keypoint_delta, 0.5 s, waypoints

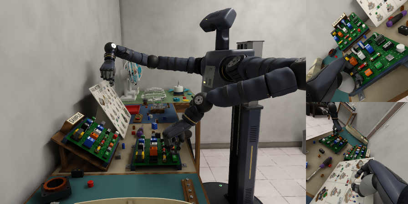R -234 138 1144, 0 100 0, -2 0 -100, 8, tips 15 31 124, 15 63 126, 7 44 74, -10 40 66, -21 39 59. L 66 357 733, -1 100 -1, 100 1 -4, 1, tips 16 -35 124, 16 -56 124, 6 -45 63, -10 -43 56, -22 -42 51. Base. Camera 401, -1 21 98, 100 3 0

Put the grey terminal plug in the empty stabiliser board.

R499500499500499500500499500t500500500i500500500m500500501r500500501l500500500 L499492500508500501496500499t500503500i499496500m500500500r500500500l500500500 B500500500
